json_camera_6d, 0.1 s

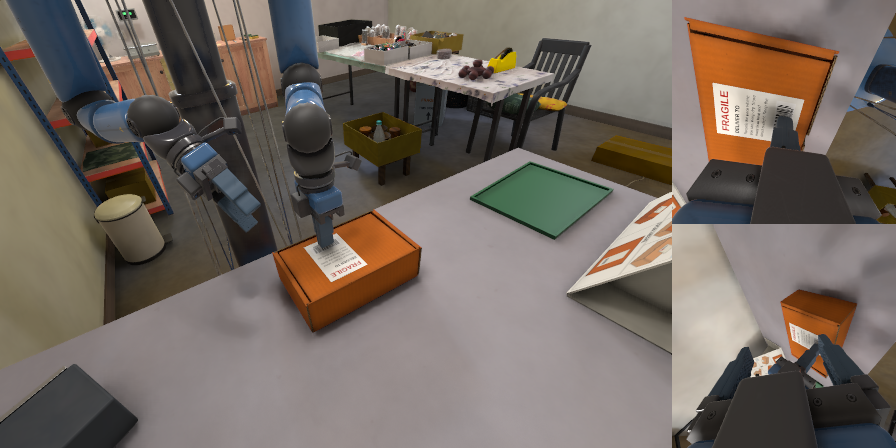R -147 -15 531, 70 71 1, -27 25 93, 94. L -21 29 626, 10 80 59, -50 -47 73, 0. Base. Camera 495, -9 -79 -61
{"right": {"position": [-0.147, -0.015, 0.531], "rotation": [-0.662, 0.652, -0.369, -0.269, 0.252, 0.929], "gripper": 0.094}, "left": {"position": [-0.021, 0.029, 0.626], "rotation": [-0.861, 0.371, -0.349, -0.499, -0.475, 0.725], "gripper": 0.000}, "base": [0.000, 0.000, 0.000]}

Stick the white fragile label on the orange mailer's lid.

{"right": {"position": [-0.147, -0.015, 0.530], "rotation": [-0.662, 0.653, -0.368, -0.269, 0.252, 0.930], "gripper": 0.094}, "left": {"position": [-0.011, 0.004, 0.610], "rotation": [-0.860, 0.371, -0.349, -0.497, -0.459, 0.736], "gripper": 0.040}, "base": [0.000, 0.000, 0.000]}
